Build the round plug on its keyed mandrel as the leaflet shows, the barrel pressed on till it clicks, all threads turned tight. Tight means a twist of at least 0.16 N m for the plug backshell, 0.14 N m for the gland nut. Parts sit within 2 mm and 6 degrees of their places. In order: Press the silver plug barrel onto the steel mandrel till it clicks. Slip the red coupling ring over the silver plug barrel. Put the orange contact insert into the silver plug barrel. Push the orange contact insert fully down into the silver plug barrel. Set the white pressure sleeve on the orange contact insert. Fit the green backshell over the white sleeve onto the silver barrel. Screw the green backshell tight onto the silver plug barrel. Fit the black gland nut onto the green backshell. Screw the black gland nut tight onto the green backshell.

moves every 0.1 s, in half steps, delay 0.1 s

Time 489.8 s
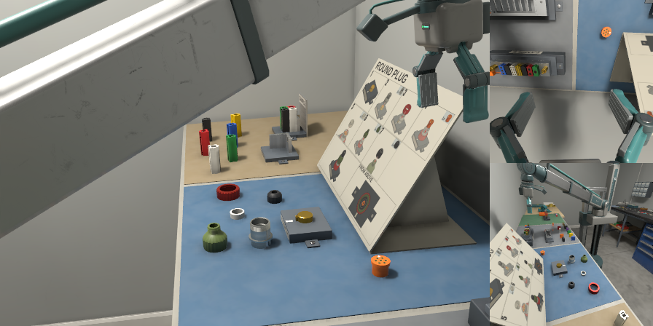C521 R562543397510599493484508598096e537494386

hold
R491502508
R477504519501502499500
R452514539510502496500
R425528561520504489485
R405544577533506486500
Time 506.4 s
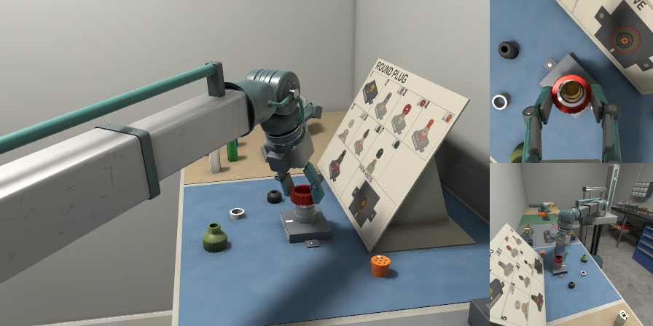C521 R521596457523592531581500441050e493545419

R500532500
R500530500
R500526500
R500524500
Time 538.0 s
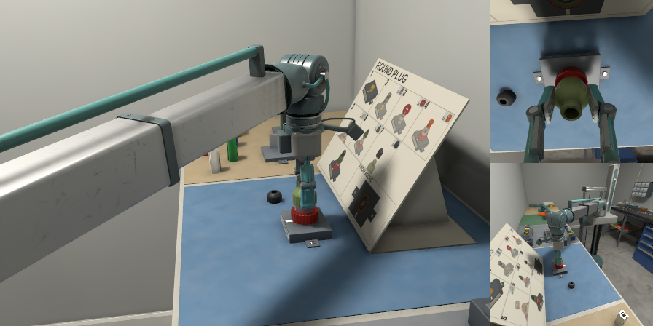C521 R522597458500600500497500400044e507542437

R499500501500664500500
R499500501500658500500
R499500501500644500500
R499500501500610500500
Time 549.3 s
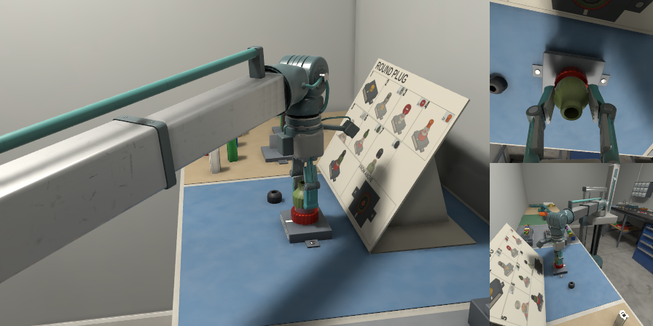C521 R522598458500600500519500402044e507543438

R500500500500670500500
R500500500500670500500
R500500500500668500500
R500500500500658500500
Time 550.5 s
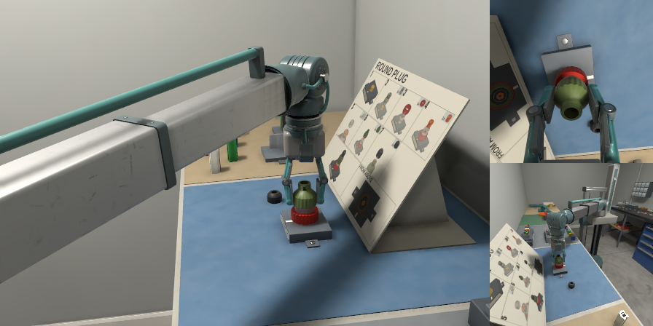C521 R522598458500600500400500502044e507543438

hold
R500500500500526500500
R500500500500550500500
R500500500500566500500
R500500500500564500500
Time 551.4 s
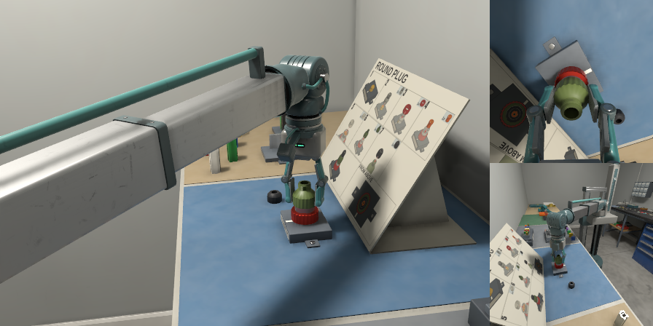C521 R522598458500600500407500538043e507543438

hold
hold
R500500500500502500512
hold
hold
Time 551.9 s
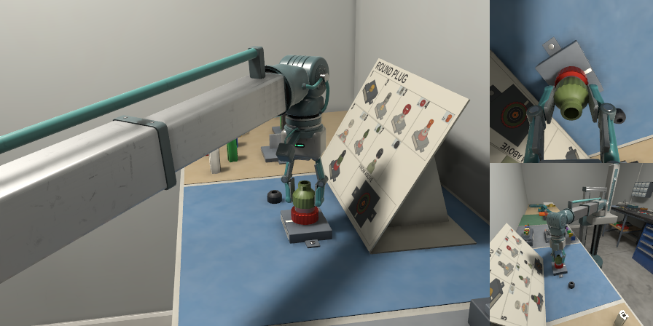C521 R522598458500600500408500539045e507543438

hold
R500498500
R500484500
R500466500500498500500
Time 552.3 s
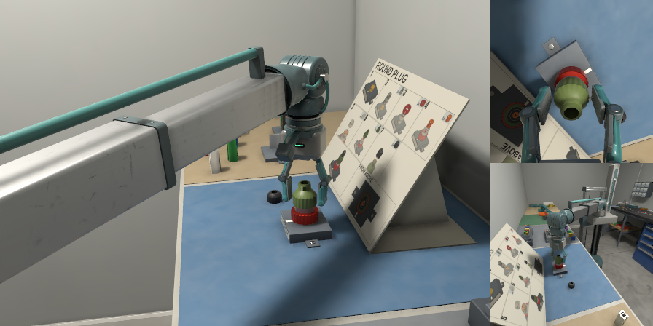C521 R522598458500600500408500539055e507543438

R497442503500490500500
R495426510500482500500
R489434526500468500500
R481454547500454500496
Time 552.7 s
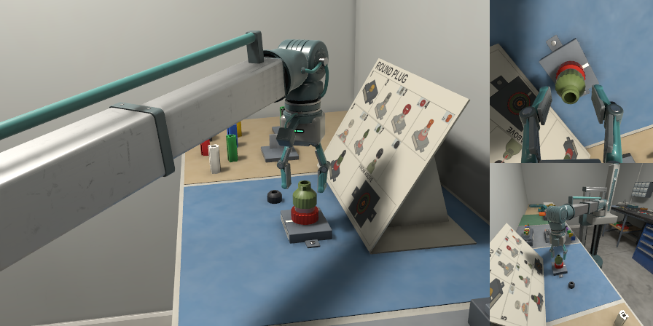C521 R522592458500600500407500536055e507537438

R470492574500430500500
R462522595500408500494
R458548607500390500500
R456566609500384500500
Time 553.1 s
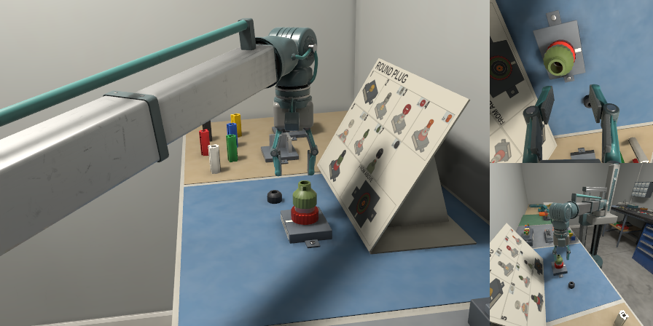C521 R517588469500600500400500499049e504533446

R458576604500386500500
R461576596500396500500
R467566579500418500500
R475554561500442500500
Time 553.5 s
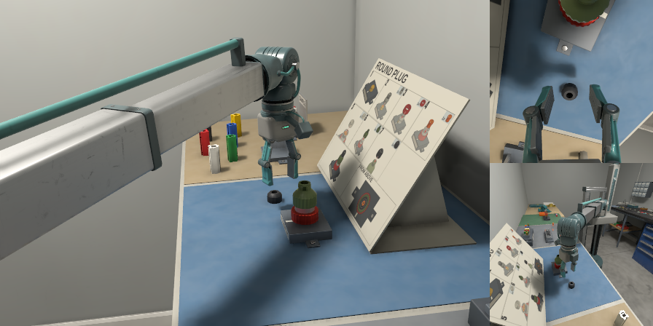C521 R511599485500600500417500444049e499542462

R486532538500466500500
hold
hold
R499502501
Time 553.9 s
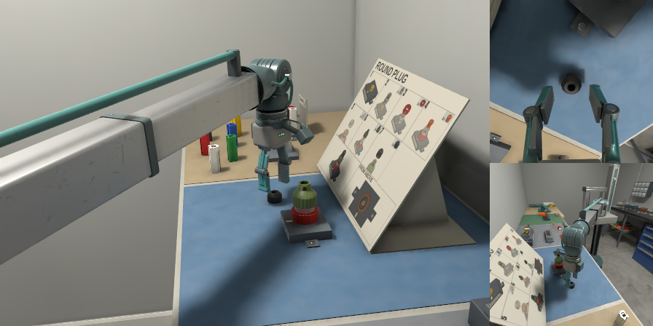C521 R509604491500600499430500429049e497548469

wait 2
R500514500
R500528500503500500492
R500542500
R500544500
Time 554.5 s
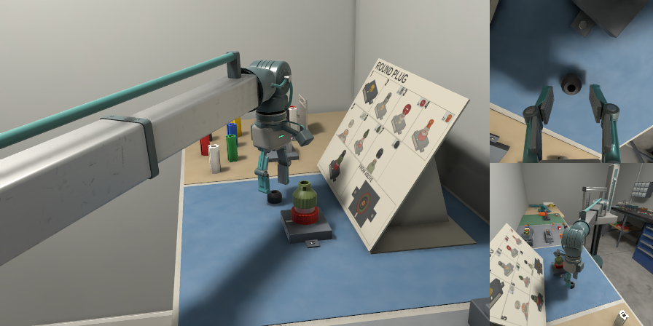C521 R509606491500600500430500429049e496549469

R500532500500500500500
R500520500
hold
R500504500500500500483
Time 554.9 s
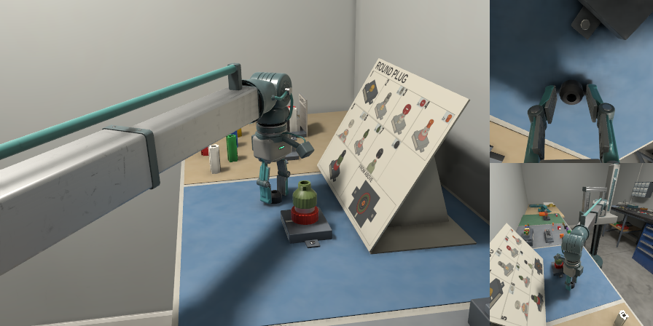C521 R509611491500600500430500429041e496554469

hold
hold
hold
hold
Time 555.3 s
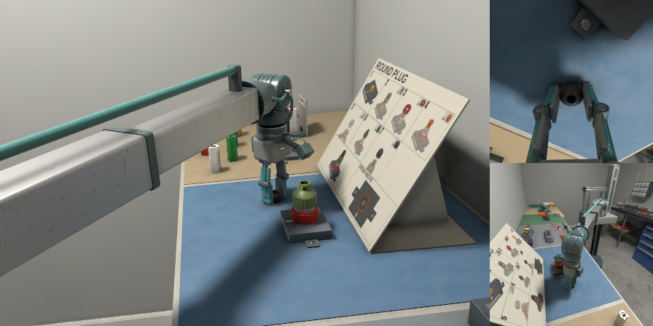C521 R509612491500600500430500429031e496555469

hold
R500488500500488500500
R500474497500472500500
R500456497500440500504
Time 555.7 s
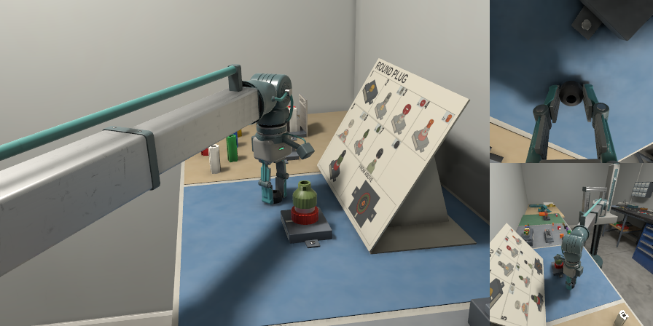C521 R509611491500600500432500427031e496554469

R502444493500412500500
R503438492500390500500
R505438487499376499500
R506442483499370499500
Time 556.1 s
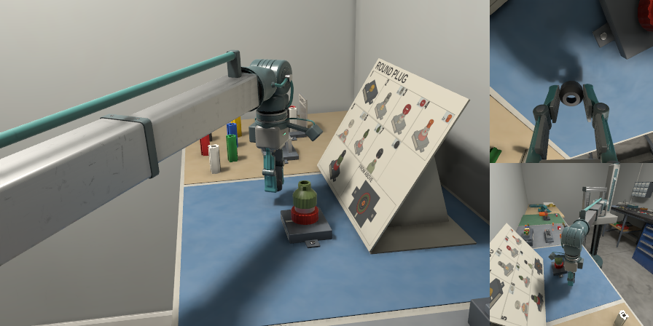C521 R509603490500600500469500405031e497548468

R508448482499366499500
R509450478500366500500
R511456474500366500500
R513460469499364501500
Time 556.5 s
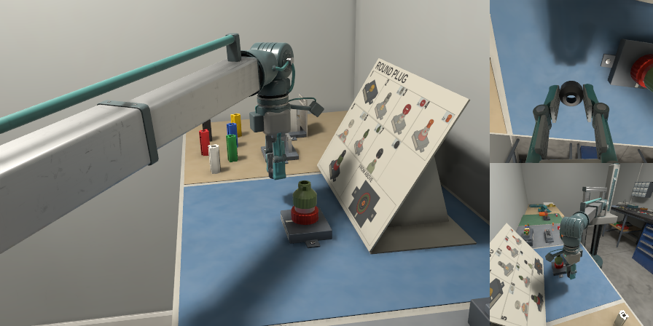C521 R510595487500600500536500407031e497540466

R514464468500364500500
R515466467500364500500
R516470464500364500500
R516474461499364499500
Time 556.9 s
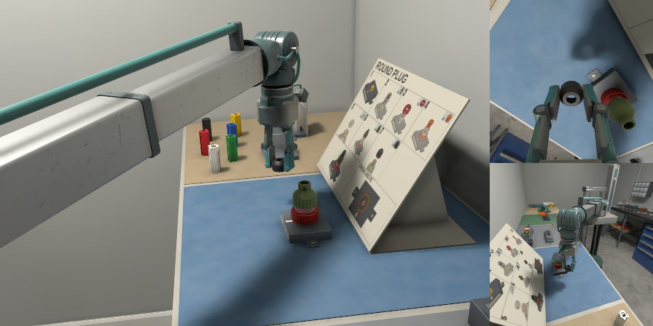C521 R512589482500600500588500453031e499535461

R516478458499364499500
R517482457499364499500
R519484455500364500500
R520488454500366500500
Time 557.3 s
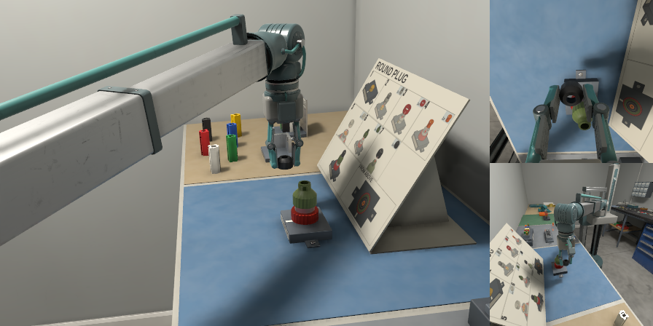C521 R515586476500600500598500521031e501532456

R520490451499366501500
R520494448500364500500
R522496447499364499500
R523500443500368500500
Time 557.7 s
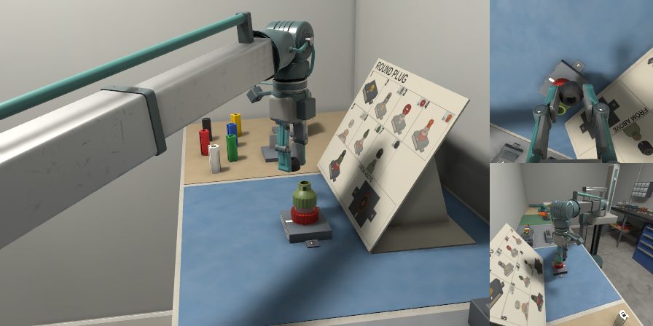C521 R518584469500600500561500579031e504530449

R525502442500374500500
R522504447499394501500
R517504457500418500500
R510504472499448499500
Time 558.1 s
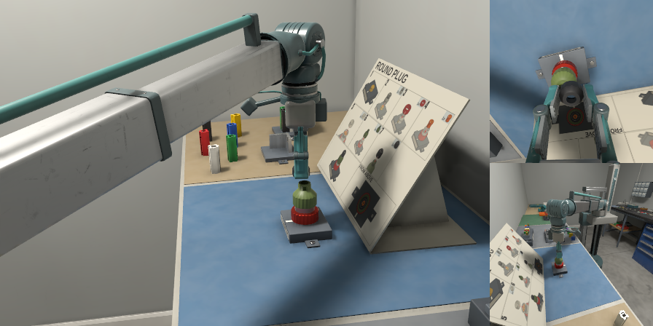C521 R521585460500600500502500600031e506531441

hold
R503500494500488500500
R501500499
hold
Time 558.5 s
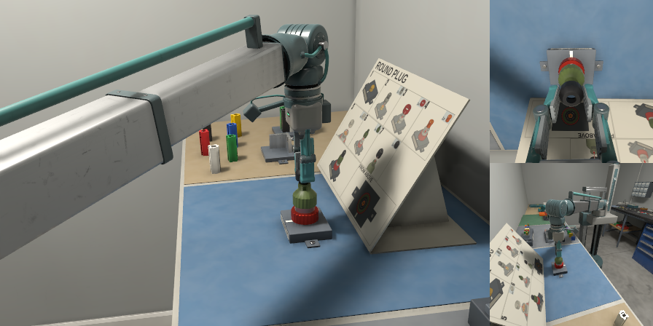C521 R522585458500600500486500599031e507531438

hold
R500506500
R499514499
R499518499500498500500
R500518500
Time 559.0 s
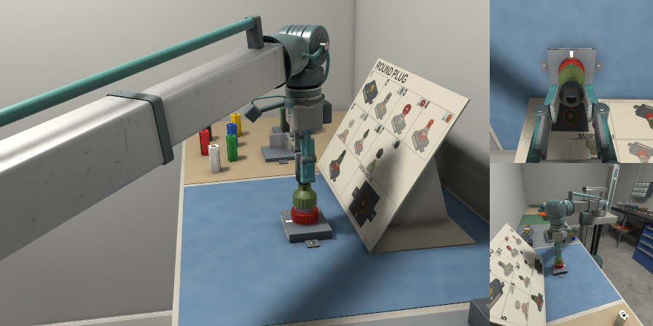C521 R522585458500600500485500599031e507532438

R500516500
R500514500
R500512500
R500508500500508500500
